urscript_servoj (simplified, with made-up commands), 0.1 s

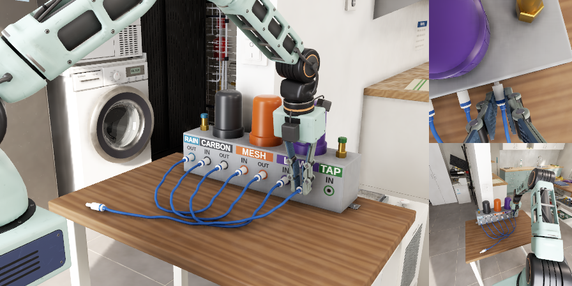R joints 29 51 14 77 -11 44 -13, 641 -208 825, 19 0 -98, -2 -100 0, 14. Torso joints 300. Base. Camera -242 -600 1209, 78 56 -29, 58 -81 0
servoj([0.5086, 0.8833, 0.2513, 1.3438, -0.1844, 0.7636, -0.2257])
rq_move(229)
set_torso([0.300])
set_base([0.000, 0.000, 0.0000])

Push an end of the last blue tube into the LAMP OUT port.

servoj([0.5048, 0.8922, 0.2517, 1.3275, -0.1847, 0.7564, -0.2251])
rq_move(255)
set_base([0.000, 0.000, 0.0002])
